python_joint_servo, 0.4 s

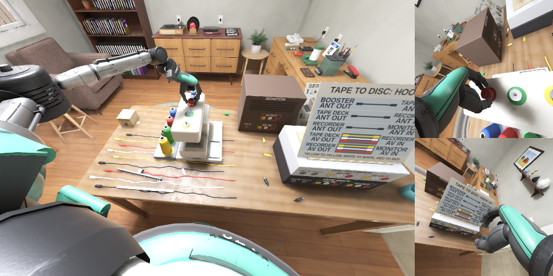R joints 93 113 -47 128 103 -81 20, 314 -398 545, 14 0 -99, 99 0 14, 44, tips 16 17 125, 24 76 125, 6 76 125, -10 40 66, -21 39 59. L joints 84 58 -86 77 105 -54 -33, 581 290 263, -1 2 -100, -70 72 2, 29, tips 16 -24 124, 24 -69 126, 6 -69 125, -10 -41 61, -22 -39 55. Torso joints 332. Base. Head 20 48. Camera 93 27 644, 59 23 -77, 34 -94 -2
right.servo_j([1.624, 1.976, -0.824, 2.238, 1.798, -1.406, 0.348])
right.gripper.move(0.044)
right.move_thumb(0.016, 0.017, 0.125)
right.move_index(0.024, 0.076, 0.125)
right.move_middle(0.006, 0.076, 0.125)
right.move_ring(-0.010, 0.040, 0.066)
right.move_little(-0.021, 0.039, 0.059)
left.servo_j([1.461, 1.008, -1.504, 1.347, 1.828, -0.935, -0.580])
left.gripper.move(0.029)
left.move_thumb(0.016, -0.024, 0.124)
left.move_index(0.024, -0.069, 0.126)
left.move_middle(0.006, -0.069, 0.125)
left.move_ring(-0.010, -0.041, 0.061)
left.move_little(-0.022, -0.039, 0.055)
torso.move(0.332)
base.move(0.000, 0.000, 0.000)
head.move(0.349, 0.838)

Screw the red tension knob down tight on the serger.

right.servo_j([1.624, 1.973, -0.819, 2.235, 1.799, -1.411, 0.349])
right.move_ring(-0.010, 0.041, 0.065)
left.servo_j([1.579, 1.068, -1.674, 1.609, 1.252, -0.854, 0.484])
left.gripper.move(0.021)
left.move_thumb(0.015, -0.029, 0.124)
left.move_index(0.024, -0.063, 0.126)
left.move_middle(0.006, -0.064, 0.125)
left.move_ring(-0.010, -0.040, 0.066)
left.move_little(-0.021, -0.039, 0.060)
torso.move(0.330)
